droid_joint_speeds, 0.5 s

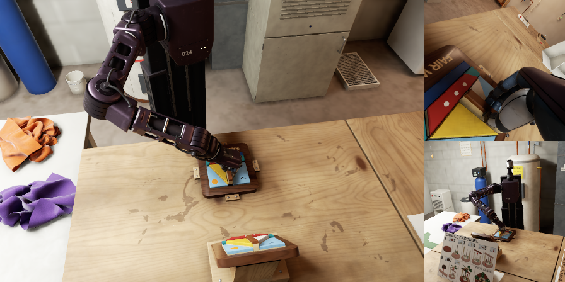R joints 92 41 -117 98 105 -30 -28, 490 -70 60, 0 0 -100, 31 95 0, 7, tips 13 28 104, 19 48 105, 5 48 106, -8 35 47, -18 35 43. Torso joints 707. Base. Camera 943 -378 874, -55 30 -78, 48 88 0

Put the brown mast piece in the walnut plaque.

[-0.05, -0.01, 0.00, -0.03, -0.02, 0.03, -0.02, 1.00, 0.000, 0.000, 0.000, 0.000, 0.000, 0.000, 0.000, 0.000, 0.000, 0.000, 0.000, 0.000, 0.000, 0.000, 0.000, 0.000, 0.000, 0.000, 0.000]
